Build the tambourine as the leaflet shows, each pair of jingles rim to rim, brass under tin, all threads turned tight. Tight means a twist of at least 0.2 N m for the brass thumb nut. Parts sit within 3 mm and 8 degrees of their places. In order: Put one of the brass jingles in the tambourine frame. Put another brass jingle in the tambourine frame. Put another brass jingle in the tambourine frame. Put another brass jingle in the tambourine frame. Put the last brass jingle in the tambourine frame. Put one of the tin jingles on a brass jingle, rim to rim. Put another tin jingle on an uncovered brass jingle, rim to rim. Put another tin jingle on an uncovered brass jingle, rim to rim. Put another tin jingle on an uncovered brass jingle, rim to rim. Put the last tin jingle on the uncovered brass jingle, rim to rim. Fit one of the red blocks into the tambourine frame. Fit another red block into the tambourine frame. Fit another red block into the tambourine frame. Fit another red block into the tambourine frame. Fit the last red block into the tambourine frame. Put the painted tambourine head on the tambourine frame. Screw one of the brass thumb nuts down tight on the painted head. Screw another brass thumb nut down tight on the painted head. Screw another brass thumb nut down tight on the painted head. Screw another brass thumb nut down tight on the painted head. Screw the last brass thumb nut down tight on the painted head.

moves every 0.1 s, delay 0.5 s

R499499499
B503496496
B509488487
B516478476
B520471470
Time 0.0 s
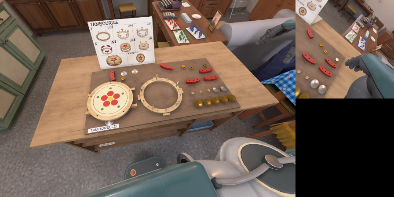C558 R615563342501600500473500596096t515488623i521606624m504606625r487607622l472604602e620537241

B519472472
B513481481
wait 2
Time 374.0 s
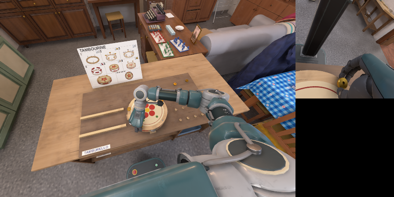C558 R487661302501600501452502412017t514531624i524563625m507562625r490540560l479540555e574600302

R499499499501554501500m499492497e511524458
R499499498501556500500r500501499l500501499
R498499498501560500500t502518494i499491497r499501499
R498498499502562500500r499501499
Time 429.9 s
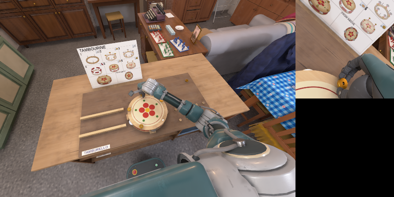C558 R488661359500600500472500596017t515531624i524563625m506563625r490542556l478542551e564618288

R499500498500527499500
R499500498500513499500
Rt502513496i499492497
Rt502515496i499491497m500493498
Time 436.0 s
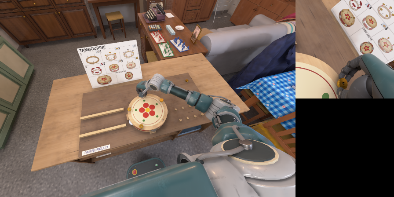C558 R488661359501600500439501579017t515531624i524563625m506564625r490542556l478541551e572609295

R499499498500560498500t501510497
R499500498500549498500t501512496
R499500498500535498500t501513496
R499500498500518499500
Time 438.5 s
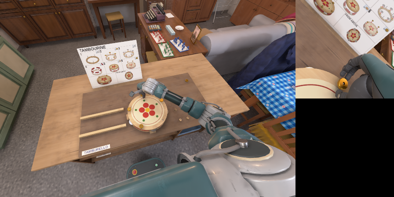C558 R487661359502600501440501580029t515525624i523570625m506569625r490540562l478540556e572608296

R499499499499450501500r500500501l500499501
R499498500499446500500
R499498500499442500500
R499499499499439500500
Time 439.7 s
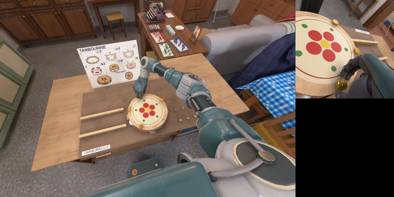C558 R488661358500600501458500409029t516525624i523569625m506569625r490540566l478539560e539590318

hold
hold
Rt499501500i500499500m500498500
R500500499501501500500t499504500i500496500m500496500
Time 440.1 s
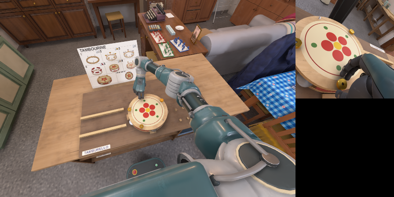C558 R488661358501600500485500401029t516525624i523569625m506569625r490540566l478539560e529588319

Rm500496500
R500499498500502500500i500496500m500496500
R500498498500505500500t500503500i500496500m500496500
R500498498500510500500
R500498498500520500500t501511497i499496499m500495498r500501499l501501499
R500498499500532500500t503524491i498490496m500489495r500500497l501500497e534507497
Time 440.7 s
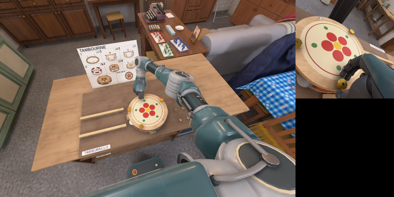C558 R488661358501600500485500401026t515526624i523567625m506567625r490540566l478539560e529588319

R500498499501546500500t505530487i498486494m499487493l501500497
R500497498501556500500t504527489i498487495m499488494r500500497l501500497
R500497497500562500500t504526490i498485495m499487495r500500497l501500497e565514478
R499497498500562500500t504525491i498486496r500500497
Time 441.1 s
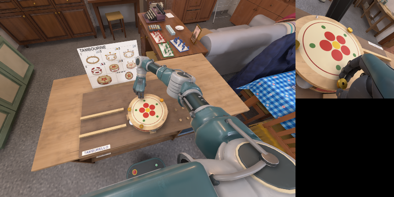C558 R488661358501600500478501402020t515528624i524564625m506564625r490540566l478539560e532589319

R499497498501558501500t504524491i498487496m500488495r500500497l500500498
R499498498501554501500t504521492i498489496m501489495r500501497l500500498
R499498499501550501500t503517494i498491497m501492496l500501498
R499498499501546500500t503514496i498493498m500493497r500501498e519506484
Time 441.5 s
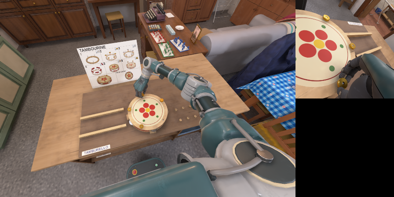C558 R488661358502600501429502430016t514532623i524563625m505562624r490540563l479539556e551593315

R500498499501544500500t503512497m500493498l500501499
R500499498501545500500r500501498l500501499
R500499498501546500500t503511497
R499500498501549499500t502510497m499493497r499501499l500501499
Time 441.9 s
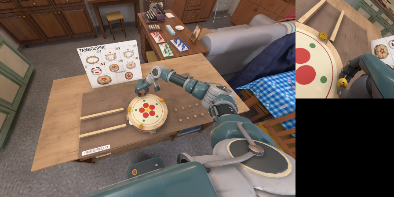C558 R488661359502600500400502503016t514532623i524562625m506562625r490540559l479539553e571596307

R499500498501554499500i499492498r499502499
R499500498501559499500m500494497
R499500498501562499500t502511497
R499500498500563499500i498492497m500494497
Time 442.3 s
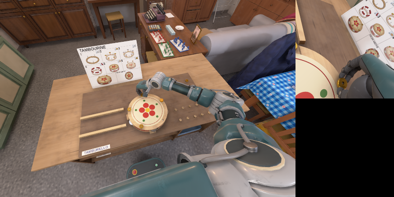C558 R488661359501600500420501560017t515531624i524564625m506563625r490541557l479541552e576600301

R499500498500564498500t502512496e434518499
R499500498500562498500
R499500498500551498500t501515495i498491497m500493498
R499500498500538498500t502519494i498489497m500492497
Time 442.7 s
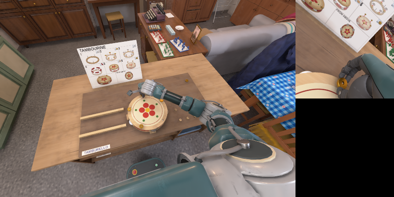C558 R488661359500600500490500600017t515531624i524564626m506563625r490543556l478542551e562615294

R500500498500521498500t502520493i498488496m500491496
hold
hold
R499499499500499500500t501515496i499492498m500494498
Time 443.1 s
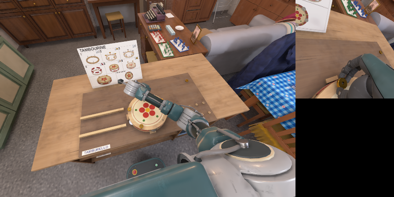C558 R488661359500600500568500573017t516531624i524563625m506562624r490543556l478542551e538621293

R499499499500497500500t500505499i500497500m500498500
R499499499500493500500t500499500i500501500m500501500
R499499499500486500500t500499500i500501500
R499499499500475500500t500499499i499502499m500502499e528500500
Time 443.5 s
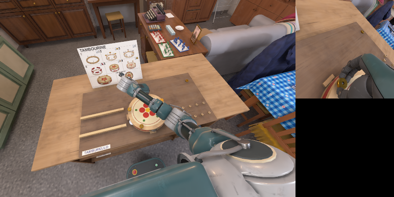C558 R488661359501600500584499553016t515531624i523563625m506562624r490543556l478542551e532620293

R499499498500463500500t500498500i499502500m500502500
R499499498500451500500t500497500i500503500m500503500
R500499498500443500500m500503500e560487501
R500498499500440501500m500501500
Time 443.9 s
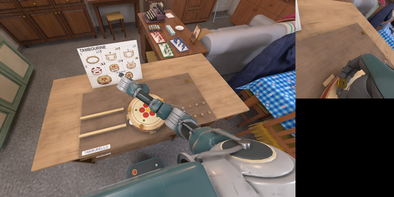C558 R488661359501600500582499557019t515530624i524564626m506563625r490543556l478542551e533620293

R500498500500439501500t500499500m500502500r500498504l500499504
R499498500499438501500t500499500i500501500r500499504l500499503e549468511
R499498500500439501500t500499500r500498506l501498506
R499498501500446501500r500500504l500499503
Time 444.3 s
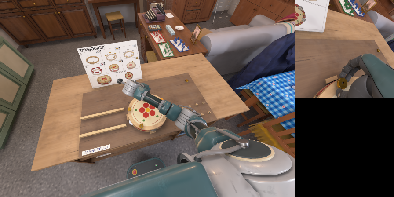C558 R488661359502600500539499592025t515527624i523567625m506566625r490543556l478542551e553619293

R499498500500452502500r500500503l500500503
R498498499499456501500r500500502l500500502e506471520
R499498499499457501500r500500502
R499498499499458501500r500500502l501500501
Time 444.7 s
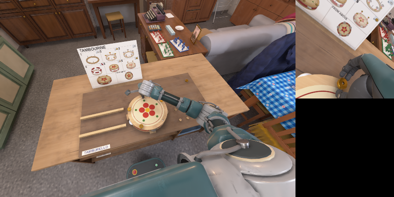C558 R488661359502600500457501590028t515526624i524569625m506568625r490542559l478541554e572607298

R499499499499456501500t500499500l501500501
R499499499500452501500r500499501
R499499499500448501500r500499501
R500499499500444500500
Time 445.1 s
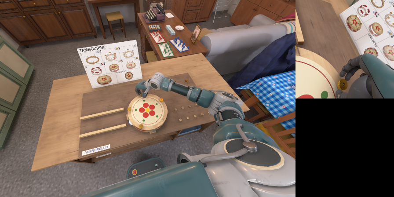C558 R487661359502600501414501551029t515525624i524569625m506569625r490541563l478540558e576598303

R500499499499440500500
R499499499499438500500e431482523
R499499498500440499500
R500499499500450499500
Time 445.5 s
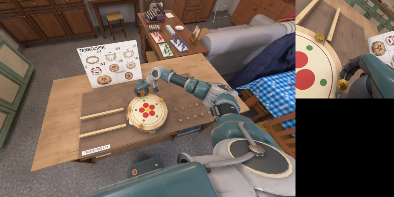C558 R487661358501600501401501483029t515524624i524569625m506569625r490541566l479539559e565595311

R500500499500463499500
R501500499500479499500
hold
hold
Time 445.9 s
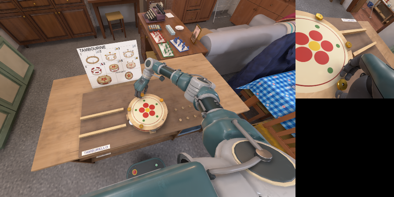C558 R488661358500600500444500417029t515524624i524569625m506569625r490540566l479539559e541590319

hold
hold
Rt500504500i500496500m500496500
R500498499501501499500
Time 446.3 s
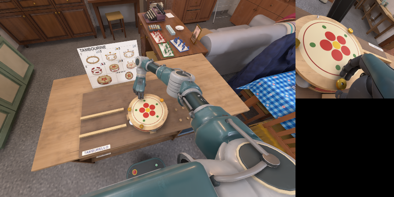C558 R488661358500600500485500401029t515524624i524569625m506569625r490540566l479539559e530587320

Ri500495500m500496500
R500499499500502500500t500503500i500496500m500496500
R500499498500505500500
R500499498500510500500t500503500i499500500m500501500e509499501
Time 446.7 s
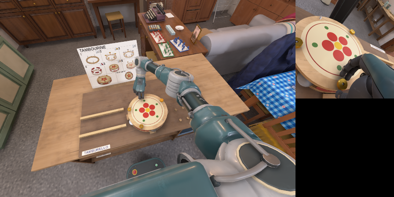C558 R488661358500600500486500401029t515524624i524569625m506569625r490540566l479539559e529587320

R500498498500520500500t501511497i499494498m500495498r500500499l500500499
R501498499500532500500t503524492i498488496m500489495r500500497l500500497
R500498498501546500500t504529488i498484494m499486494
R500498498501556500500t504526490i498485495m499488495r500500497l501501497e564513485
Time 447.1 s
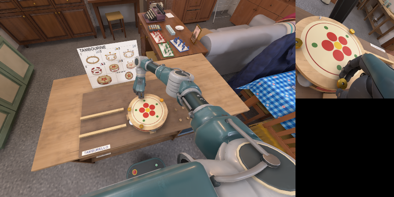C558 R488661359501600500484500401020t515529624i524564626m506564625r490540566l479539559e530587320

R500498498501562500500r500500497
R500498498500563501500t505523492i498486496m500489496l501501498
R500498498501557501500t505520493i498488496m500490496r500500497l500500498
R500498498501550501500t505517495i498490497m500492497l500500498e539497483
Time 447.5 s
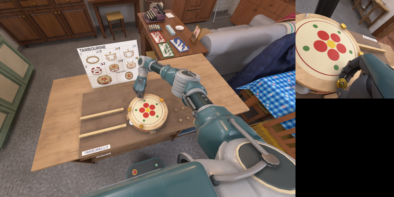C558 R488661359501600500460501409017t514531624i524563625m506562624r490540565l479539558e538588319

R500498499501545500500t504513496i498492497m500494497r500501497l500500498
R500499499501543500500t504510497i498493498m500495498l500501498e521501487
R500499498501542500500t504508498i498493498r500501498
R501499498501542500500t503509498r500501499l500501499
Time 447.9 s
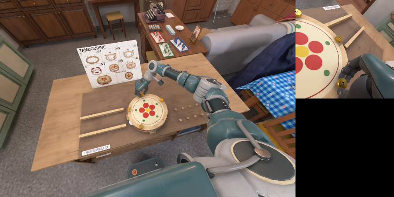C558 R488661359502600500406502465016t513531624i524562625m506562625r490540561l479541555e563593312

R500500498501543500500t503512497i499491497m500494498r500501499
R500500498501545500500t503513496i499490497r500501499
R500500497501549499500t503512496r499501499
R499500497501556499500r499501499
